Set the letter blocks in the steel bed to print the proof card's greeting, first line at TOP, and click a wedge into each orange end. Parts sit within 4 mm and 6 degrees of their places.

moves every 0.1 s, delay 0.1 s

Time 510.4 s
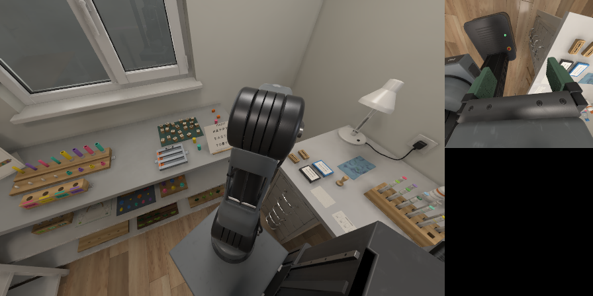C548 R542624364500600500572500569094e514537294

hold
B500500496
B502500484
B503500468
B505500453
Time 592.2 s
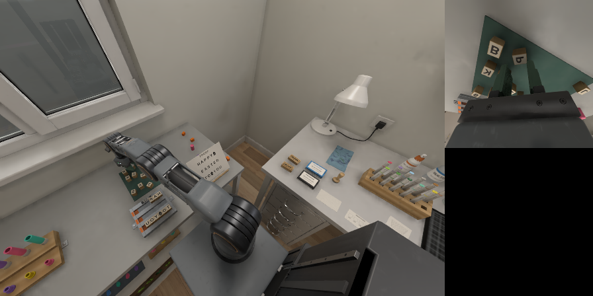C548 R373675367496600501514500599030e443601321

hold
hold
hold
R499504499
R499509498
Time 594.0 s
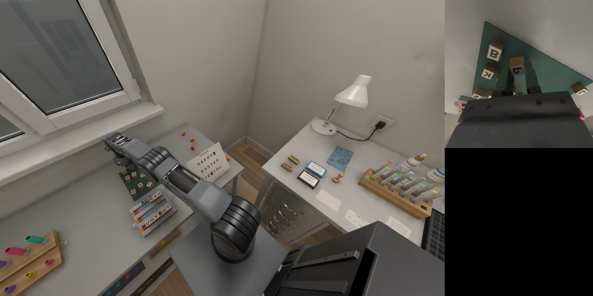C548 R372674368495600501515500599023e443604322

R506485490499512499500
R511491483499520498500
R515495477498528498500
R519497471498535497500
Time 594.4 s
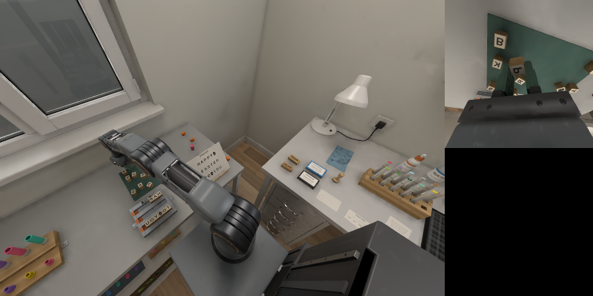C548 R375668362497600501538501592023e444592319

R521498467498539496500
R522499465499541496500
R522499466499542496500
R522499466499542496500
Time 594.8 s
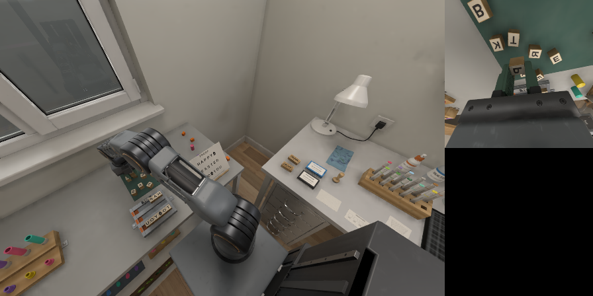C548 R385667347502600500584499554023e448576313

R522500465500542496500
R522501465501541496500
R522502466501541495500
R522504466501542495500
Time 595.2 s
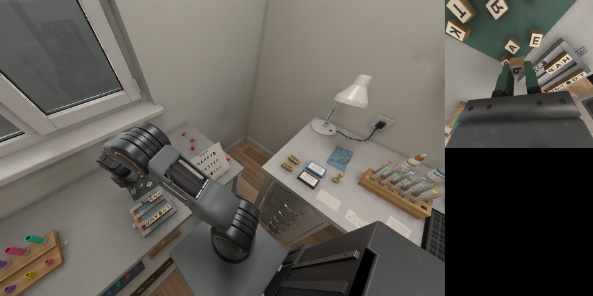C548 R394667332506600498600493494023e452566306

R521506467502541495500
R519507471502535496500
R515507477502528497500
R510505484502520497500
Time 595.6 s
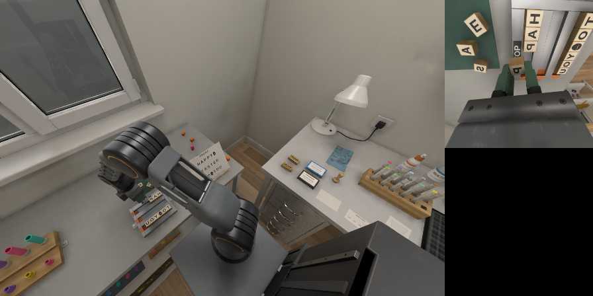C548 R404670318511599496580489441023e454560300

R506504490501512498500
R503502496500506499500
hold
hold
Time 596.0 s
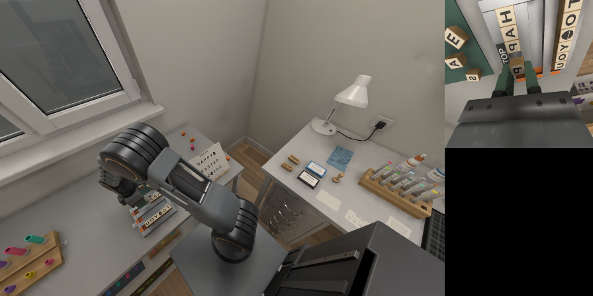C548 R406671314513599495568488428023e454559298

R500505501
R501509502500500501500
R502510502
R502508502
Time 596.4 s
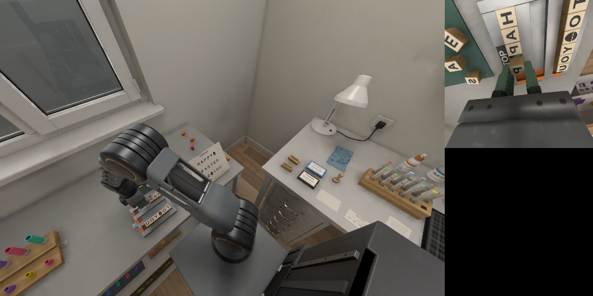C548 R406674315512599495568488428023e453560298

R500506502
R499504501
R499502501
R499502501501500501500
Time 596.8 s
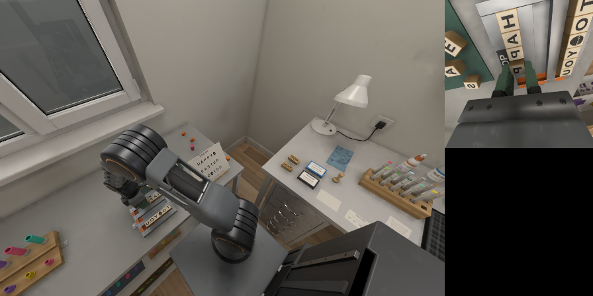C548 R406677315512599495568488428023e452562299

R500503501503500503500
R501505501505499505500
R501507500505500505500
R500504500505500505500
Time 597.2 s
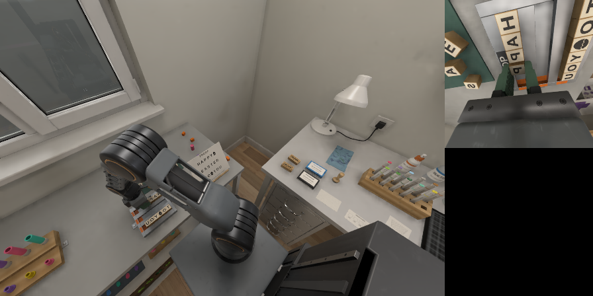C548 R407678316507600500569495428023e452561298

R500502500
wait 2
R500500500500500500510
R500500500500500500507
hold
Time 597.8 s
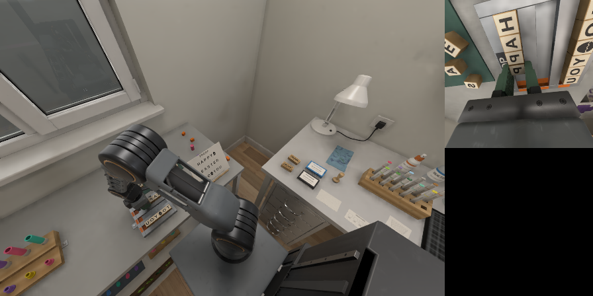C548 R407679315504600504569500428023e453560297

hold
hold
hold
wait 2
R500493500
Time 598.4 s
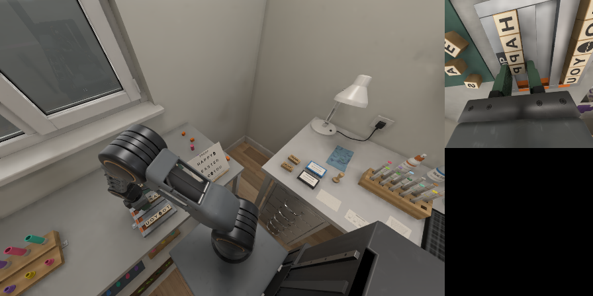C548 R407679315504600504569500428030e453560297

R500486500
R501484500
R500485501500499500497
R501489507500495500500
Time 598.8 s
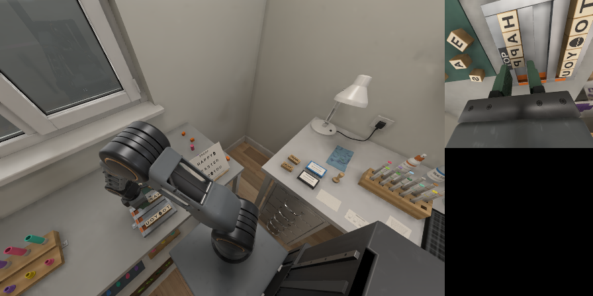C548 R407673315504600504569500428030e455558296

R502493516500489500500
R504497527499481500500
R506499538498474500500
R508501547498467499500
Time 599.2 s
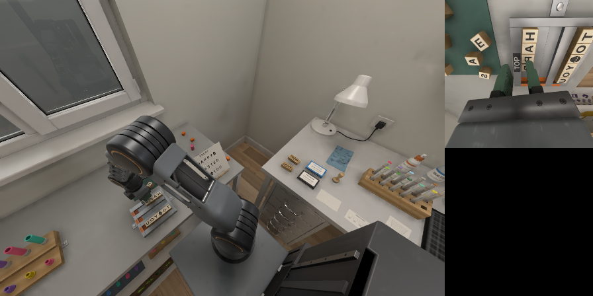C548 R408671325503600503584499445027e458556299

R508501552499463499500
R508500555499461500500
R508500555498460500500
R508501555499461500500
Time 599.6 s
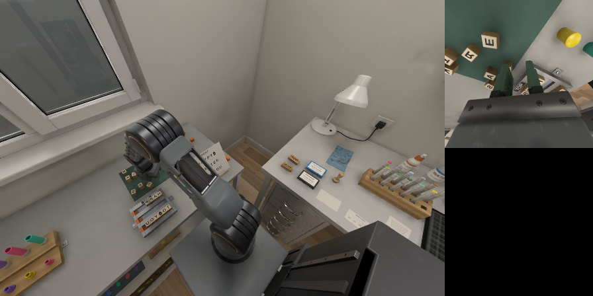C548 R411671348502600502600498499027e460560311

R508502555499461500500
R509504554499460500500
R508507553499461501500
R507508546500467501500
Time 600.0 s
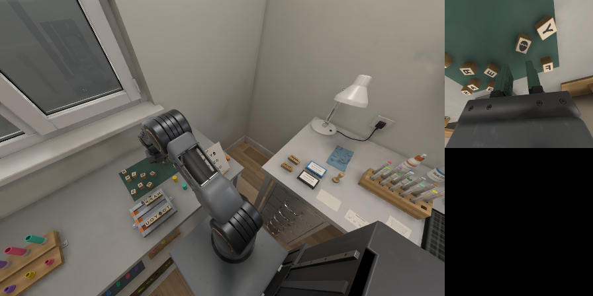C548 R415672372501600500583499556027e462568323

R506507537500473500500
R504505525500481500500
R502504515500489501500
R500501507501495501500
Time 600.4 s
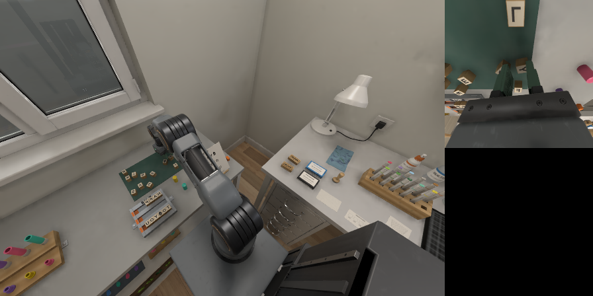C548 R417675387501600499558500582027e463578332

R500500502
hold
R500500500500500500500
hold
R500501500
R500504499
